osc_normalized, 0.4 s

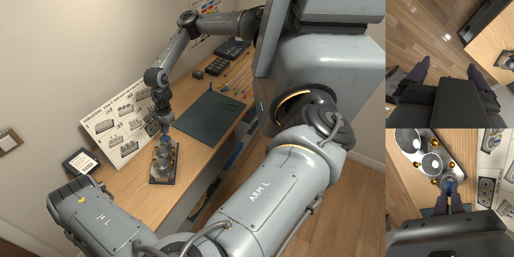R 432 -162 160, 3 4 -100, 88 -48 1, 13. L 481 374 269, 0 0 -100, 0 -100 0, 94. Base. Camera 249 529 951, 5 -67 -74, -100 -7 0

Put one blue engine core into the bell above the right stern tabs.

[0.001, -0.003, -0.234, 0.014, -0.011, -0.001, 1.00, 0.000, 0.000, 0.000, 0.000, 0.000, 0.000, -1.00, 0.000, 0.000, 0.000]
